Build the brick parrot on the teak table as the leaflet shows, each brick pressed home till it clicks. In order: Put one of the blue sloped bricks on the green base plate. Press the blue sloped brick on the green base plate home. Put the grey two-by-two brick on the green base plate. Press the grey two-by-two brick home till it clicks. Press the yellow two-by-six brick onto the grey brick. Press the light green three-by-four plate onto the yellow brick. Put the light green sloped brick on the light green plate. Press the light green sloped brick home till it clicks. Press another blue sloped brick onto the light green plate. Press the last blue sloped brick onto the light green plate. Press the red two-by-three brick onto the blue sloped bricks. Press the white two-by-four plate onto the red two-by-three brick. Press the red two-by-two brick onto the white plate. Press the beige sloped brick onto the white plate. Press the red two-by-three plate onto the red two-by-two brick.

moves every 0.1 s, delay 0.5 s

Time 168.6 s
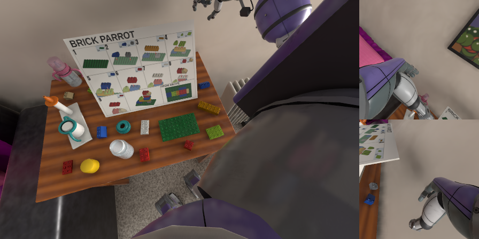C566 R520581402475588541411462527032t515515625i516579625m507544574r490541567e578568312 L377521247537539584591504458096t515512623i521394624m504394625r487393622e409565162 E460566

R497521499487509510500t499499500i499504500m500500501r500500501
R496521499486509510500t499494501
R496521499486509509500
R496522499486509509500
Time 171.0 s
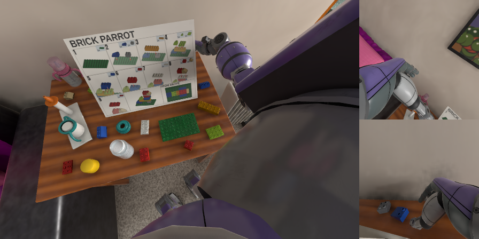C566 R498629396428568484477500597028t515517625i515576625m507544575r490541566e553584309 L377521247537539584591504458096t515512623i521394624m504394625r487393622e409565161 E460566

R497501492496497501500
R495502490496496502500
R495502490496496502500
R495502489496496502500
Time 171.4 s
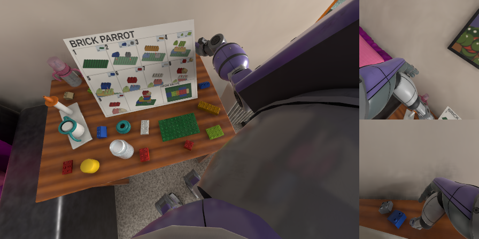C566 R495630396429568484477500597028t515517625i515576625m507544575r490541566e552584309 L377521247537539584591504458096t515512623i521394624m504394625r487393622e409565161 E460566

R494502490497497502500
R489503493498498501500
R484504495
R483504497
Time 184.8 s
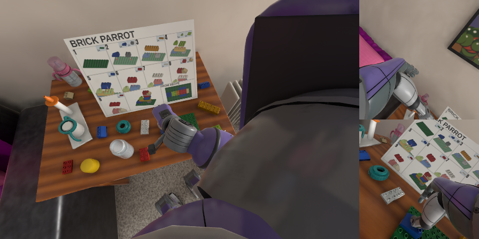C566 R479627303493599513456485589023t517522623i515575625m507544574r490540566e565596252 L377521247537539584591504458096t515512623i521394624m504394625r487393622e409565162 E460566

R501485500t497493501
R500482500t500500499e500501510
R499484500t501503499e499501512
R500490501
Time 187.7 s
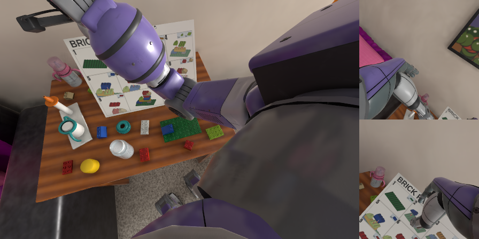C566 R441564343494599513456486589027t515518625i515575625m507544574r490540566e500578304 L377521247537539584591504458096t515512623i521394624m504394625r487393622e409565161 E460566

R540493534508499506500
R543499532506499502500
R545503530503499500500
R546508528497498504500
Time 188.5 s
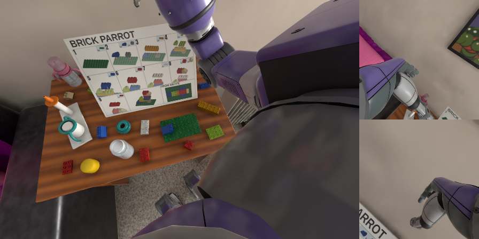C566 R465552374484595525456470585027t515518625i515575625m507544574r490540566e524572322 L377521247537539584591504458096t515512623i521394624m504394625r487393622e409565162 E460566

R547527519489496514500
R545531516489497515500
R543534515489497515500
R538537513489497515500e509503495
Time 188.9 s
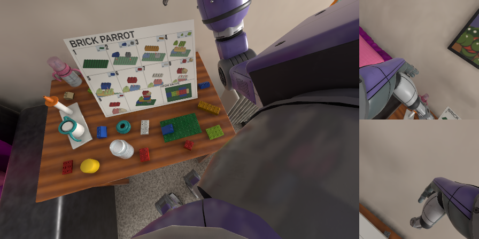C566 R485558384470595512456475586027t515518625i515575625m507544574r490540566e539575321 L377521247537539584591504458096t515512623i521394624m504394625r487393622e409565162 E460566

R534538512489497515500e506500499
R526536510490497514500e504496503
R520532508490497514500
R513528507490497515500
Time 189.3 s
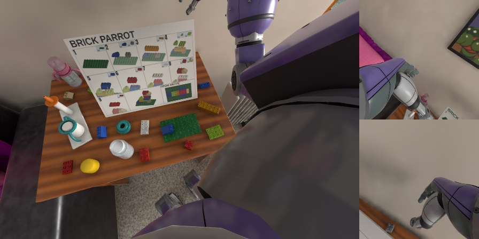C566 R504570391449586494456480588027t515518625i515575625m507544574r490540566e548578317 L377521247537539584591504458096t515512623i521394624m504394625r487393622e409565162 E460566

R507521506491498514500
R503512503494499508500
R501504501
R500501500500500500500
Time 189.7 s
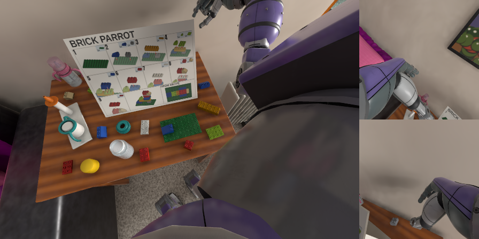C566 R517584396432570479456484588027t515518625i515575625m507544574r490540566e552578316 L377521247537539584591504458096t515512623i521394624m504394625r487393622e409565162 E460566

hold
hold
R500501500 L500501500
R500506500e501506500 L499506501e500504499
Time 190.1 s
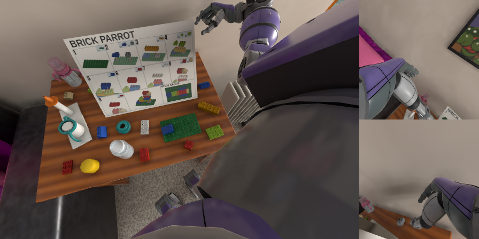C566 R519591397422555469455486588027t515518625i515575625m507544574r490540566e553574320 L377521247537539584591504458096t515512623i521394624m504394625r487393622e409565161 E460566

R500515499499500499500e503515499 L499514501499500500500e499511499
R500523499e504524499 L500521501499500499500e499518499
R500525500e503527499 L500525500e500523500
R500525500e502527500 L500525500e501525500
R500520500e502525500 L500521500e499522500
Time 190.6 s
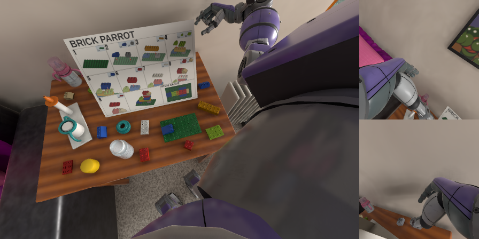C566 R519592397422555469455486588027t515518625i515575625m507544574r490540566e553573320 L377521247537539584591504458096t515512623i521394624m504394625r487393622e409565162 E460566

R500520500e503524500 L500520500e499521500
R500518501e502522500 L500518500e499520500
R500519500e502522500 L501519500e499521501
R500517500e502521500 L501517499e499519500
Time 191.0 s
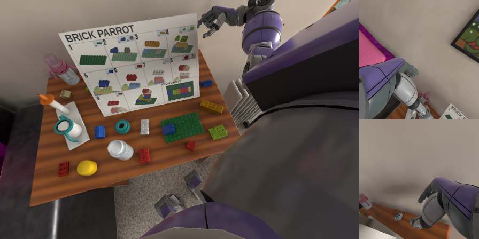C566 R521594394423556469455488589027t515518625i515575625m507544574r490540566e556576317 L379523244537540584591502458096t515512623i521394624m504394625r487393622e412566158 E460566

R500517500e503521500 L500517499e499519500
R500516501e503520500 L500517500500500501500e499518500
R499513501501500501500e503520500 L500514500e498516500
R499507501e503514500 L501508499e498511499
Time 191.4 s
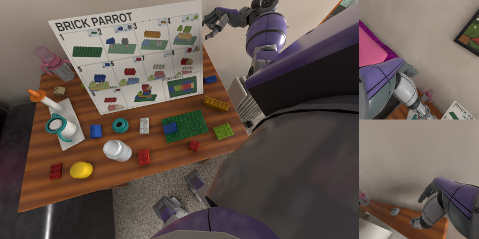C566 R523593392423556469455487589027t515518625i515575625m507544574r490540566e559575315 L381522242537540584591502458096t515512623i521394624m504394625r487393622e413565156 E460566

R500501500 L501501499501500500500
hold
hold
hold
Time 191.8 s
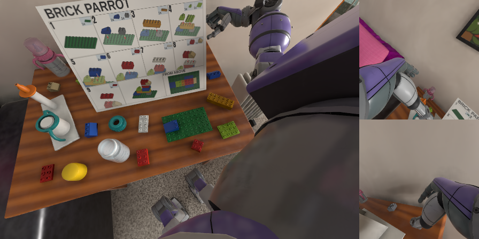C566 R525591391423556469455487588027t515518625i515575625m507544574r490540566e561575313 L382520240537540584591503458096t515512623i521394624m504394625r487393622e414564155 E460566

R497502500
R484505499
R469508499
R460510499
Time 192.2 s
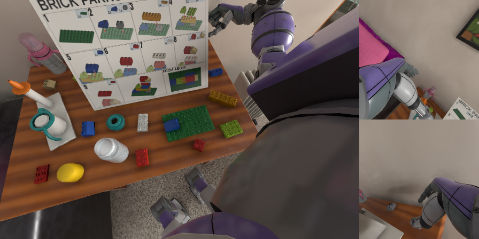C566 R525589390423555470455486588027t515518625i515575625m507544574r490540566e563575313 L383518239537539584591504458096t515512623i521394624m504394625r487393622e414563154 E460566

R460510499
R461510498
R462510498
R461511496
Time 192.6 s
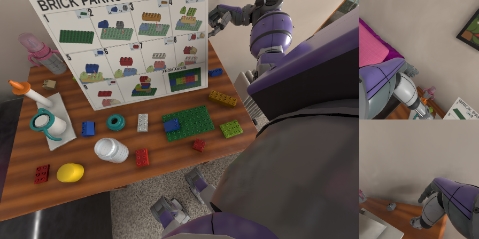C566 R522590390423555469455486588027t515518625i515575625m507544574r490540566e561576312 L383518239537539584591504458096t515512623i521394624m504394625r487393622e414563154 E460566

R464511494
R469510493
R475507494
R482505495
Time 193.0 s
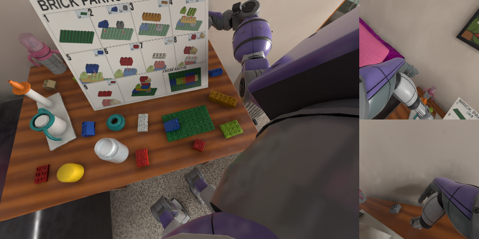C566 R505594390423555469455486588027t515518625i515575625m507544574r490540566e553580311 L383519239537539584591504458096t515512623i521394624m504394625r487393622e414563154 E460566

R488504497
R494503498
hold
R500500500
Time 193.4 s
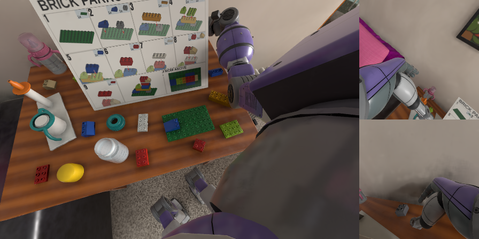C566 R490599387423555469455486588027t515518625i515575625m507544574r490540566e546584309 L383519239537539584591504458096t515512623i521394624m504394625r487393622e414563154 E460566

hold
hold
hold
Re507499501
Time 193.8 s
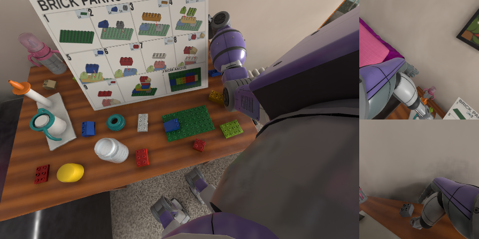C566 R484600386423555469455486588027t515518625i515575625m507544574r490540566e543585307 L383519239537539584591504458096t515512623i521394624m504394625r487393622e414563154 E460566

Re520496503
Re529492505
Re531489506
Re529487507
Re528484509
Re525482509
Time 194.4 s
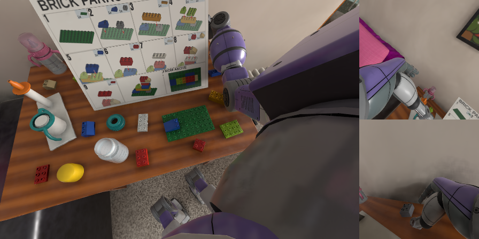C566 R484600386423555469455486588027t515518625i515575625m507544574r490540566e547584308 L383519239537539584591504458096t515512623i521394624m504394625r487393622e414563154 E460566

Re522481510
Re519480510
Re516480511
Re514479511
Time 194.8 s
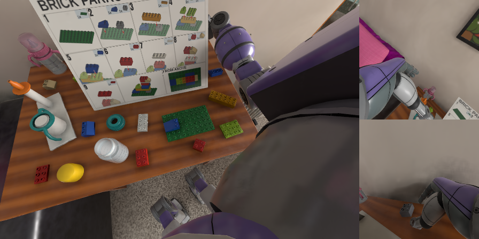C566 R484600386423556469455486588027t515518625i515575625m507544574r490540566e556580310 L383519239537539584591504458096t515512623i521394624m504394625r487393622e414563154 E460566

Re511480510
Re507486507
hold
hold
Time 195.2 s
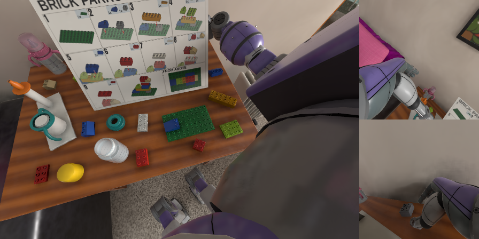C566 R484600386423556469455486588027t515518625i515575625m507544574r490540566e566572314 L383519239537539584591504458096t515512623i521394624m504394625r487393622e414563154 E460566

hold
hold
R491502498
R482503497
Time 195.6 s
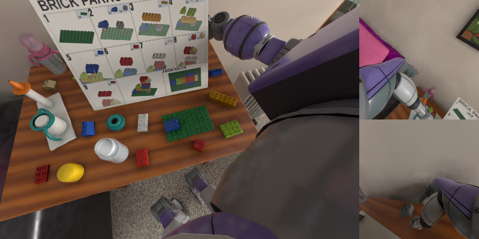C566 R484600386423555470455486588027t515518625i515575625m507544574r490540566e571564318 L383519239537539584591504458096t515512623i521394624m504394625r487393622e414563154 E460566

R479505496
R482506495
R486506496
R490505497
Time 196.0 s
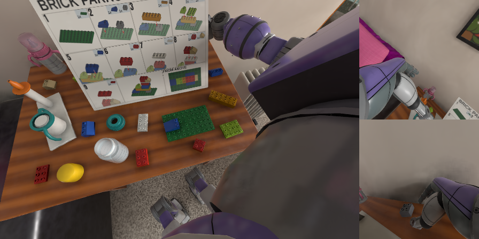C566 R484600386423555470455486588027t515518625i515575625m507544574r490540566e571564318 L383518239537539584591504458096t515512623i521394624m504394625r487393622e414563154 E460566

R495502498
R498501499
hold
hold
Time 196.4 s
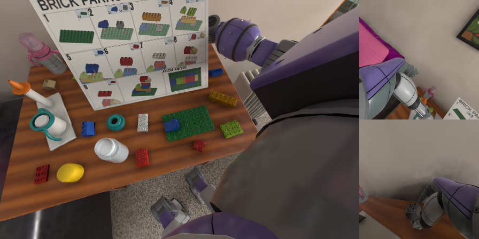C566 R476602384423555469455486588027t515518625i515575625m507544574r490540566e567566319 L383519239537539584591504458096t515512623i521394624m504394625r487393622e414563154 E460566

Rt499503500i500497500
Rt499505500i500495500
Rt499505500i500495500
Rt499505500i500495500
Rt499505500i500494500
Rt499506500i500494500
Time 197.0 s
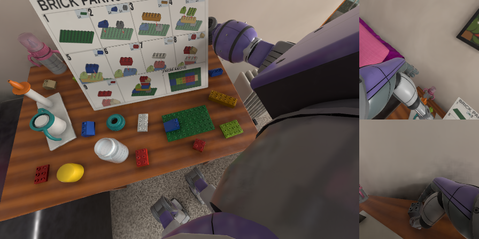C566 R474603383423555469455486588026t516518625i515575625m507544574r490540566e565567319 L383519239537539584591504458096t515512623i521394624m504394625r487393622e414563154 E460566

Rt500507498i501493498
Rt501521493i503480493m500500498r500500498
Rt503533487i506469487m500500497r500500497
Rt502525492i504477492
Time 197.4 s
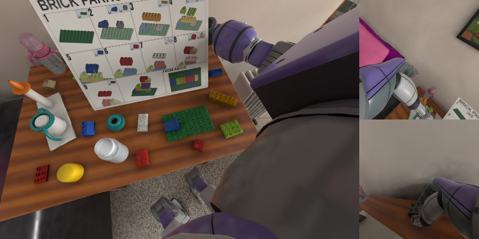C566 R474603383423555469455486588018t516524625i515570626m507544574r490540566e565567319 L383519239537539584591504458096t515512623i521394624m504394625r487393622e414563154 E460566

Rt501520494i503481494m500500497r500500497
Rm500500497r500500497
Rm500500497
Rm500500497r500500497
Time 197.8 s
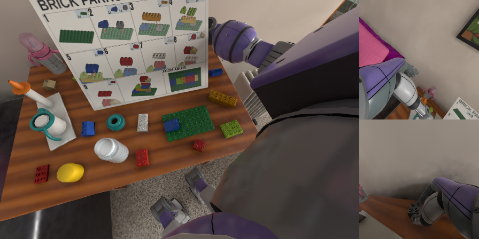C566 R474603383423555469455486588015t516526624i515567625m507544573r490540565e565567319 L383519239537539584591504458096t515512623i521394624m504394625r487393622e414563154 E460566

R500501500
Rm500500497r500501497
hold
R500501500m500500497r500501498
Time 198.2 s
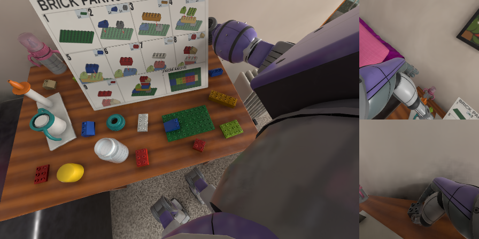C566 R474603383423555469455486588015t516526624i515567625m507544569r490541561e565567319 L383519239537539584591504458096t515512623i521394624m504394625r487393622e414563154 E460566

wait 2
R501498500t502527491i505475491m500501499r500501499
R504496501t502531488i505471488
R514494503t502530489i504472489m500501499r500501499
R524495504t503521494i499479493m500501498r500501499
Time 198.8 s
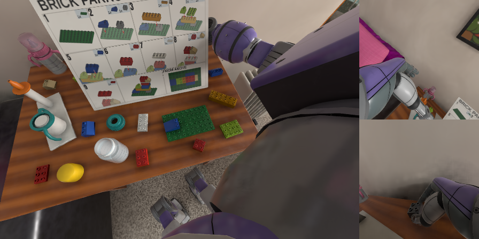C566 R474603383423555469455486588015t516526624i515567625m507544564r490542557e565567319 L383519239537539584591504458096t515512623i521394624m504394625r487393622e414563154 E460566

R535496505t507519495i497481494m500500499e518492496
R543495507e521490496
R549494507t504520494e522490494
R549495504t503525492i504477492r500500501e521491492
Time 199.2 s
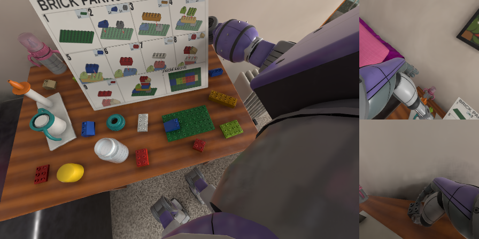C566 R475602384423555469455486588014t513527624i522567625m507545563r490543556e566567319 L383519239537539584591504458096t515512623i521394624m504394625r487393622e414563154 E460566

R551495501t502529489i504473489e522489491
R552495496t503533487i505469487
R549494489t504537484i507466484e526492483
R544495482t504540481i508462481e526497477
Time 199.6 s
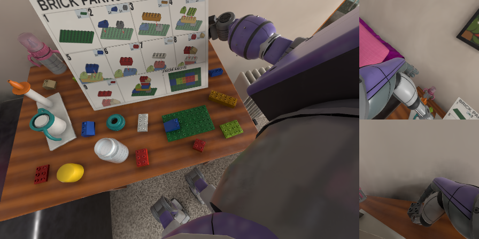C566 R494600386423556470455486588015t517526624i515567625m507545562r490543555e576562316 L383518239537539584591504458096t515512623i521394624m504394625r487393622e414563154 E460566

R536496475t504542480i508461480e526499473
R528497471
R518498472t504541480
R512499476e513505476
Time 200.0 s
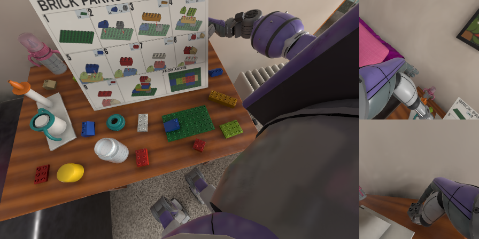C566 R513598386422556470456486588014t517527624i515567625m507545562r490543556e584559313 L383519239537539584591504458096t515512623i521394624m504394625r487393622e414563154 E460566

R507500486
R502500495
Rt503538483i507462482
Rt502531488i506469487r500500499
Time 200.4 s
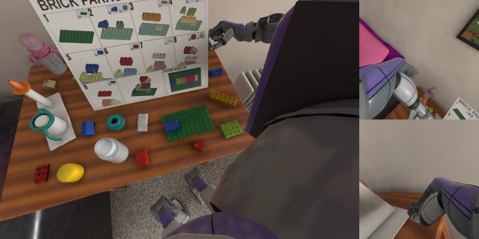C566 R528596375423556470456486588014t517527624i515567625m507545562r490543556e595557302 L383519239537539584591504458096t515512623i521394624m504394625r487393622e414563154 E460566

Rt501523492i504476492m500501499r500501498
R500495500t500519494i503481494r500500499e495508496 L500495500e500495499
R500487500e490511493 L500487500e500488499
R499480501500500501500m500499501e488506493 L500479499e500480499
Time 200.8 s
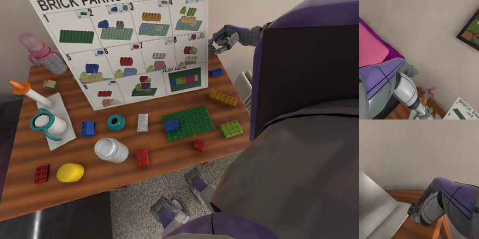C566 R530596370423556470455486588014t517527624i515567625m507545562r490543556e599558295 L383519239537539584591504458096t515512623i521394624m504394625r487393622e414563154 E460566

R499474501e489498495 L500474499500500501500e498475499
R500471500e491494496 L501472500e497473499
R500475500e492491497 L501475500e499477499
R500478501501500500500e492489498 L500477500501500500500e501478499
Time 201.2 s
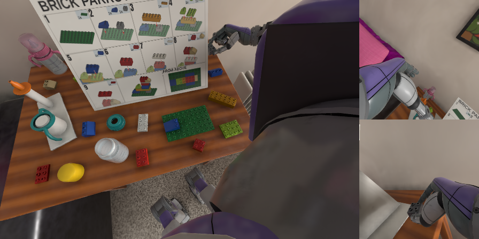C566 R530595370422555469455486588015t516526624i515567625m507546561r490544555e598561295 L383518240537539584591504458096t515512623i521394624m504394625r487393622e414564154 E460566

R500479500e492488498 L500479500e502479499
R500478500e492487499 L500479500e501478499
R500481500e492487499 L499481500e501479499
R500486499e491488499 L499485500e503481499
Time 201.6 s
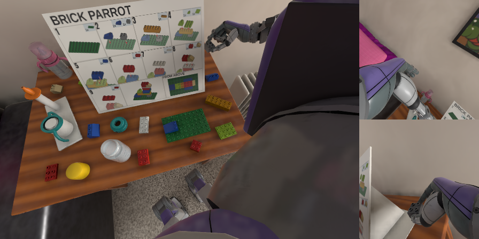C566 R528593373422555470456486588015t516526624i515567625m507545562r490544555e591570294 L382516241537539584591505458096t515512623i521394624m504394625r487393622e411561156 E460566

R500492499499500499500e489490499 L499492501499500499500e506486500
R501498499e491496499 L499498501
hold
L500501500
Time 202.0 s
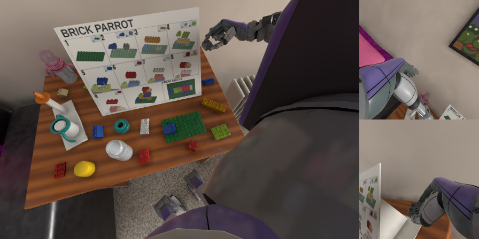C566 R526593375422555470456485588015t516526624i515567625m507545562r490544555e587575296 L380516243537539585591505458096t515512623i521394624m504394625r487393622e410563157 E460566

hold
hold
R502503491500501500500
R505506480500502500500
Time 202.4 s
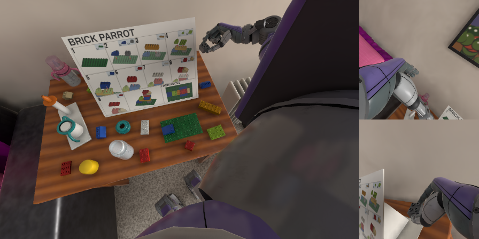C566 R525598376422555469456486589015t516526624i515567625m507545562r490544555e581578297 L378521246537539584591503458096t515512623i521394624m504394625r487393622e410564159 E460566

R508509470500502500500
R509511463500503500500
R508513457499504500500t501522493i504479493r500500501
R507515453499504500500t502527491i505475491
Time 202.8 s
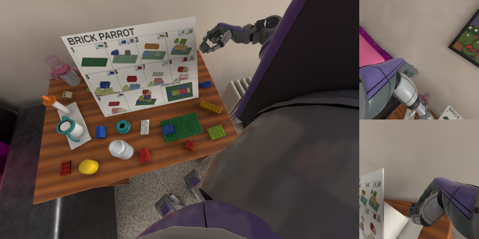C566 R525598376422555470456486589015t516526624i515567625m507545562r490544555e581578297 L378520246537539584591504458096t515512623i521394624m504394625r487393622e410564159 E460566

R504514452500504500500t502531488i505471488
R500514451500504500500t503534486i504467485
R495514451499504500500t506538483i504463482 L500500500
R491513452499504500500t507541480i507460479
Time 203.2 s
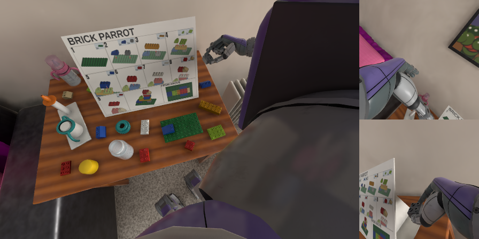C566 R528602362421556473460486590015t516526624i515567625m507545562r490544555e585582284 L378520246537539584591504458096t515512623i521394624m504394625r487393622e410564159 E460566

R485513452499504500500e494493449
R481512455500504500500e504483456
R477513456500504501500t506538483i506462481e510476463
R475513459499504501500t505530488i505469487m500501499r500500499e511475471
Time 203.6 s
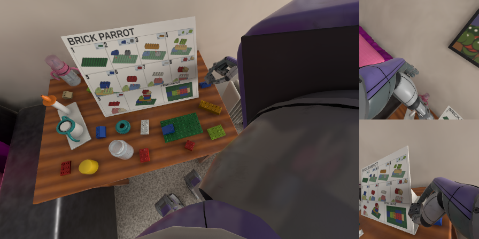C566 R530609342420556479466487593014t514527624i516567625m507545562r490544556e586585260 L378520246537539584591504458096t515512623i521394624m504394625r487393622e410564159 E460566

R476513465499503500500t504523493i503476492e509480481
R477513470500503500500t504519495i502481494e506485486
R479512475500503500500t503519494e503490490
R484512481t502520494m500499501e502495495
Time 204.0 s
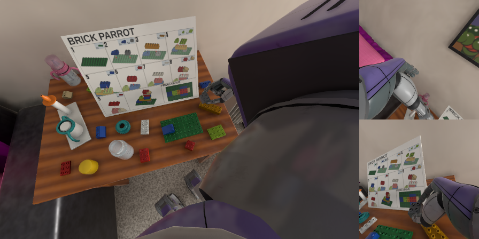C566 R521615319419556484473488595014t514528624i516567625m507545562r490544556e586578234 L378520246537539584591504458096t515512623i521394624m504394625r487393622e410564159 E460566

R491514489500501500500e502499501
R497514496e502502505
R500509499
hold
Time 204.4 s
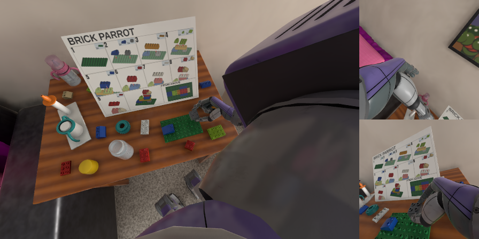C566 R512620307418556488478488597015t516526624i515567625m507546561r490544555e588573228 L378520246537539584591504458096t515512623i521394624m504394625r487393622e410564159 E460566

hold
hold
R500503501500498500500
R500506501500497500500
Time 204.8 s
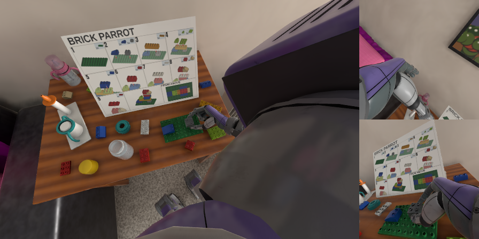C566 R509625303418556489479488597015t517526624i515567625m507545562r490544555e589571227 L378520246537539584591504458096t515512623i521394624m504394625r487393622e410564159 E460566

R501506500
R501504500
R500502501
hold
R499502500t500525492i504477492r500500501
